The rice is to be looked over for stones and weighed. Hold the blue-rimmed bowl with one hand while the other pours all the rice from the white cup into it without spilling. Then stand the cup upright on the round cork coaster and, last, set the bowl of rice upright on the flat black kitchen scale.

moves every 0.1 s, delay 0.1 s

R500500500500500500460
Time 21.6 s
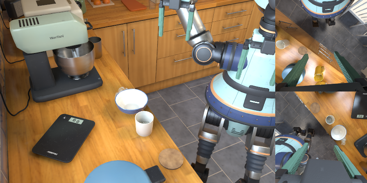C538 R529590441499600500406499535080e535565503 L584602395500600500594500465080e650562411

R499502501500501500460 L498502501501499501500
R497505503500502499460 L496505502502497501500
R494511505499503499500e487511508 L492510504505494502500
R490516508498504499500e479519511 L487515507508492504500
R487521510498506498500e478524514 L483520508510489506500
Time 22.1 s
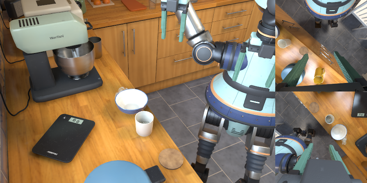C538 R527594443501600498408501539040e530569506 L580607397497600507596505472080e650563409

R485524512498508498500e482524517 L482522509511487506500
R485525513498508498500e485525518 L481523510512487506500
R485525513498508497500e486526517 L480523510512487507500
R485525512498508497500e487527516 L479523510512487507500
R485525512498507498500e491526517 L479522509512486507500
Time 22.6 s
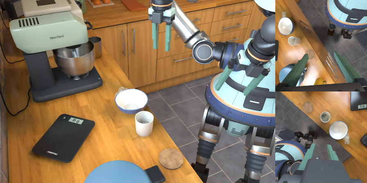C538 R518608450505600493415508553036e521584515 L570619402481595526598520499080e651566403

R485525512498507498500e499520519 L480522509512486507500
R485524513498508498500e502519519 L481522509512487507500
R484524513498508498500 L480522509512487507500
R484525512498508498500e495528514 L479522508512487507500
R484525512498508498500 L479523508512487506500
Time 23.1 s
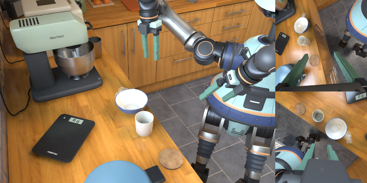C538 R510621457508599488425514564036e520597524 L558631407461584539591529529080e651570396

R485524512498507498500 L480522508512486506500
R485524513498508498500 L480521508512486507500
R484525513498508498500 L480522508512486507500
R483525513498508498500 L480522508511487507500
R484525512498508498500 L480521507511487507500
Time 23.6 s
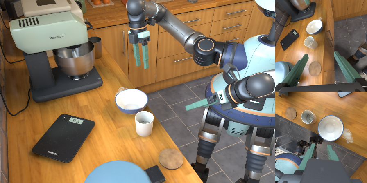C538 R501635464511598482436521574036e524605533 L547643411442569543577529557080e650578388

R484524513498508498500 L480521507512487507500
R484524513498508498500 L480522507512486507500
R484524512498508498500 L480522506512486506500
R484525512498508498500 L480522506512486506500
R484525512498508498500 L480522506512487507500
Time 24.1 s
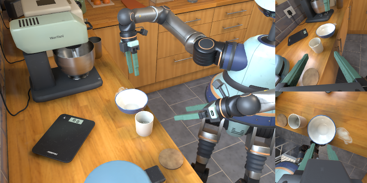C538 R492649471512596476449527582036e529609538 L536655415424551540556521580080e646594378

R483524513498508498500 L481522506511487507500
R485524510497508498500 L481522505511487507500
R488525508498508498500 L481522505512486507500
R492523504498507498500e501503501 L482520505511487506500e495564497
R496520499498506498500e501505502 L484518505510489505500e495561503
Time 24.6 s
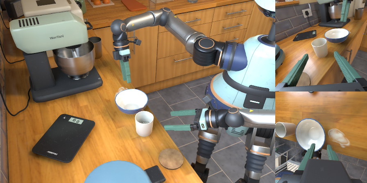C538 R485662476512595470462532587036e531612539 L526667418410533528532507594080e642625373

R499516497499504499500 L487515504508491504500e498550506
R501511497499503500500 L491510502505493503500e498534507
R501506498 L496506500503496502500e500519504
L499502500e501507501
Le500501500
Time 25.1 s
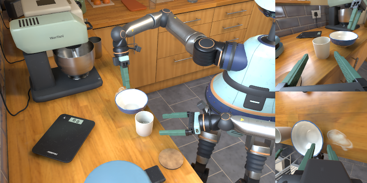C538 R485668475512594468467534588036e532613540 L522672419406526521522500598080e641641375

R500500499
hold
hold
R500505500 L495502502500500502500
R500511499500500499488 L489504504501501503500
R500517496 L481506507501502503500
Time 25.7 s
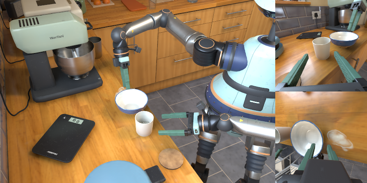C538 R485670474512594468467534588031e531614540 L519672420405524522522500597080e640644377

R500521495 L473506509501501503500
R501521495 L470506510
R501518495 L470507508500500501500
R501512496 L475506506
R501506498500500500476 L482504504
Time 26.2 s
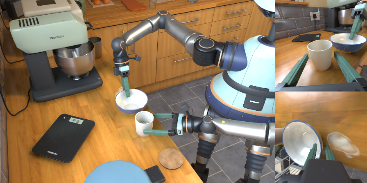C538 R485680472513594468467534588024e529615539 L504676424405521523524500597080e628649388

R501502499 L489502503
L494502502
L497501501
hold
hold
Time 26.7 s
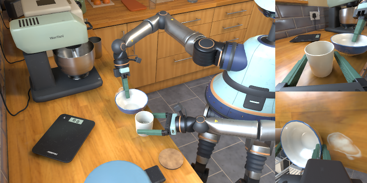C538 R485680471513594468467534588008e529615539 L501676425405521523524500597080e625649391

L500500500500500500460
L500500499500500500460
L500500500500500500460
L500500500500500500490
L500500500500500500490
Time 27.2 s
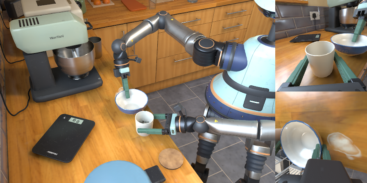C538 R485680471512594468467534588008e529615539 L501676425405521523524500597068e625649391

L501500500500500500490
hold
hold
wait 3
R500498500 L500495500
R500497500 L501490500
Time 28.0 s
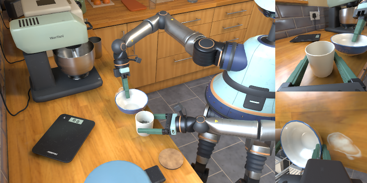C538 R485680471513594468467534588008e529615539 L501676425405521523524500597068e625649391

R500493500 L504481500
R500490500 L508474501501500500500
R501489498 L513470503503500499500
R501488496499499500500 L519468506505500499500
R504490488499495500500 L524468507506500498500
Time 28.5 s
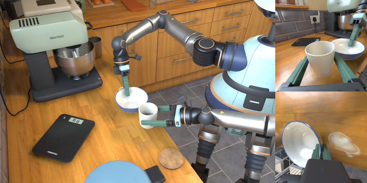C538 R486676471513594468467534588014e529614538 L507663426405521524523496597068e628637384

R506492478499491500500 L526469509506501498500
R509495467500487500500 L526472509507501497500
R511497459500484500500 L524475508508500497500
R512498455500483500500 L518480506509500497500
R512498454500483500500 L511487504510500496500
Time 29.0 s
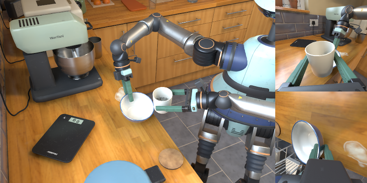C538 R490673452520594472446534577018e517616528 L520648431407523527523481595068e636624376

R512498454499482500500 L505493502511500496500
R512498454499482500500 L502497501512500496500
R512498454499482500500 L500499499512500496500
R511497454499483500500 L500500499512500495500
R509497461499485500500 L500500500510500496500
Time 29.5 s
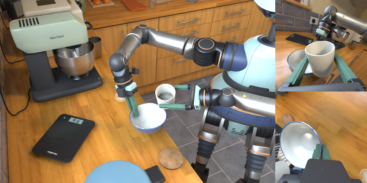C538 R496672427528594480424534555006e501622506 L521647431409524532520459589068e637621376

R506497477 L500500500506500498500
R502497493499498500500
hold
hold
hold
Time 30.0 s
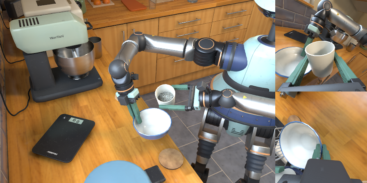C538 R498672421529594482420534549006e499624500 L521647431409524534520454586068e637622376

R500498496499499501500 L500500500501500500500
R501497492499497502500 L500499500502500499500
R502497487498495503500 L500499500503500498500
R502497484498494504500 L501499500504500498500
R502497486498495503500 L501500501504500499500
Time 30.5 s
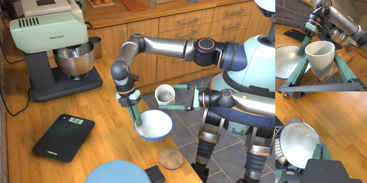C538 R498671416525595482415531543006e498626495 L521647431410525535518450584068e637621376

R501497489498497502500 L500500500503500499500
R501498495499498501500
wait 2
R500499500
hold
L501499500502500499500
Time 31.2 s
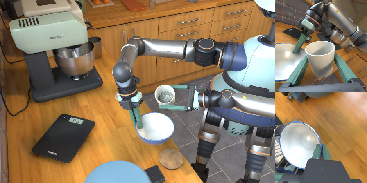C538 R498671413523596482413529539006e497626493 L521647431410525535518447583068e637621376

L501499500505500498500
L500500498509500497500
L499500497513500495500
L499500497516500494500
R501498500 L499499497517500493500
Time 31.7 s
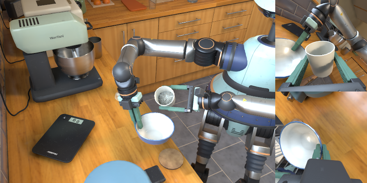C538 R498671413523596482413529539006e497626493 L521647430412524540514431571068e638619376

L498499496517500493500
L498499496518500493500
R500499500 L498499495518500493500
L498498494517500493500
L498498494517499493500
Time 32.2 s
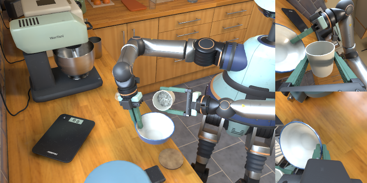C538 R499670413523596482413529539006e497626493 L520646427415521548503410544068e636613377

L499498495518499493500
L499499496518500493500
L498499496517500493500
R500499500 L498499496517500493500
L499498495516500494500
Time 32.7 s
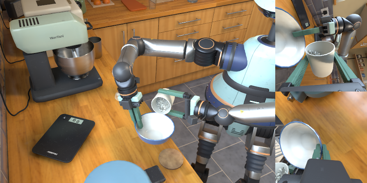C538 R499670413523596482413529539006e497626493 L519646425417515554490401513068e634611379

L499498496514500495500e496497504
L498500496513500495500e495499504
L498499496512500495500
L499499496512500495500
L499499496512500495500
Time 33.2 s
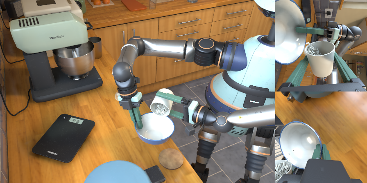C538 R499670413523596482413529539006e497626493 L518645422419509557479403486068e633611381

L498499496511500496500
L498498496511500496500
L498498496511500496500
L499498495511500495500e501508498
L499498495512500495500e500509498
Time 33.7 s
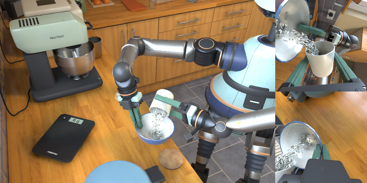C538 R498670413523596482413529539006e497626493 L517644420419504559472409468068e632614381

L498498495512499496500e498506500
L498498496511499496500e499505500
R500499500499500499500 L498500496510500496500e498508500
L499500495509500496500e500510498
L499499497507500497500
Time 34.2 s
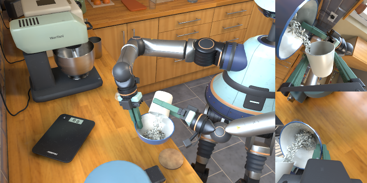C538 R498670413523595482413529539006e497626493 L516644418419499559465420451068e631618380

L500499498505500498500
hold
L500500500
hold
hold
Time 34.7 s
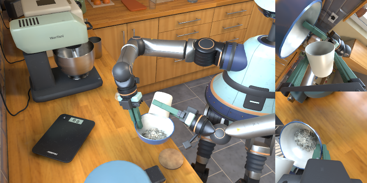C538 R498670413523595482413529539006e497626493 L516643417419498559464423447068e631619380

hold
hold
R498499501500502499500 L500500500497500501500
R494498501500504499500 L501500499494500502500
R489498502500507499500 L501501497491499502500
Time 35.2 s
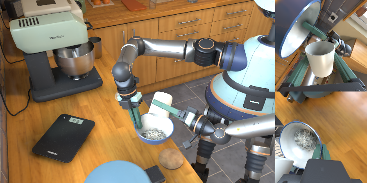C538 R497670413523595481414529542006e497626493 L516644417419499559465420451068e631618380

R484498502499510499500 L502502496487499503500
R481498502499512500500 L502502496484499504500
R479497503500513500500 L502501495482499505500
R478497503500513499500 L502502495482499505500
R477497503500514499500 L502502495482499505500
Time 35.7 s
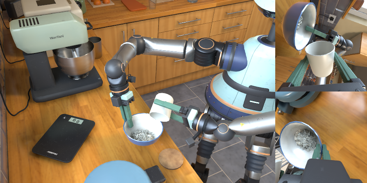C538 R487670415518595477425529560006e498626495 L517645415418510556473407476068e633614379

R477497503499514500500 L502502494481499505500
R478497503499513500500 L502502494481499505500
R478497503499513499500 L502501495482499505500e504489500
R478497502500514499500 L502502495482499504500
R477497503500514500500 L502502494481499504500
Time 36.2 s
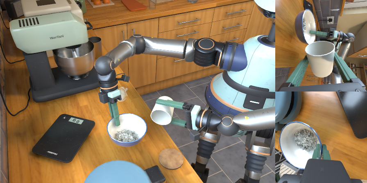C538 R474669417512596473443529577006e498626495 L518646412415521549481402509068e636609379

R478497503499513500500 L502502493481499505500
R478497503499513500500 L502504493482499505500
R478497503499513500500 L503507493482499505500
R478498503499513499500 L503509491482499505500
R478499503499514499500 L504511490482499505500
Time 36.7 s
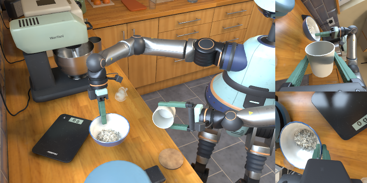C538 R462668419505595471465529589006e498626494 L519649407412528538490410543068e639609376

R478499503500514500500 L504511490482499505500
R477498503500513500500 L504511489482498505500
R478498503499513500500 L504512490482498504500
R477499504499514500500 L503512490481499505500
R477499504499514500500 L503511490481499505500
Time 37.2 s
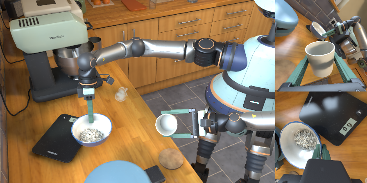C538 R450669421497596471489528595006e497627490 L521655402408531525496430571068e643616373

R478499503499513500500 L504511490482499505500
R477499503499513501500 L504511490482499505500
R477499504499513501500 L504510490482499505500
R477499504499513500500 L504510489481499504500
R478499503499513500500 L504511490481499504500
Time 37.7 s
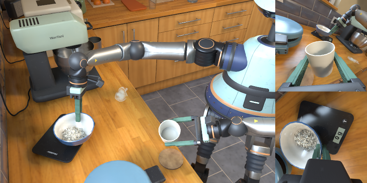C538 R437669423490596473513528595006e496627484 L523661396405529513499458591068e646625370

R480498503499513501500 L504511490482499505500
R482498503499511501500 L504510490482499505500
R486498502499507501500 L503510491483499505500
R491499501500505500500 L503512492484499505500
R496498500 L503514493487499504500e505526502
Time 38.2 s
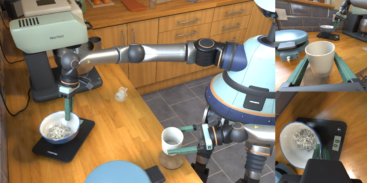C538 R429669424486596475530528591006e496627477 L524667391403523502500490600068e649635370

R499498500499501501500 L503515495490499502500e505524503
L502515497494499501500e503519503
R500499501 L501513499e501514503
L500510500e500511503
R500498500499500501500 L500505500e500506502
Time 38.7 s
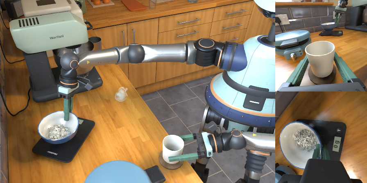C538 R429669424485596475531528591006e496627478 L525675389402521499499500600068e651645371

R500498500 Le500500500
hold
hold
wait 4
R500497500
hold
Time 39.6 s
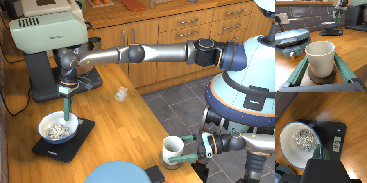C538 R429669424485596475530529591006e496627478 L525675389402521499499500600068e651645371

hold
hold
L500500500499501500512
hold
L500500500500500501500
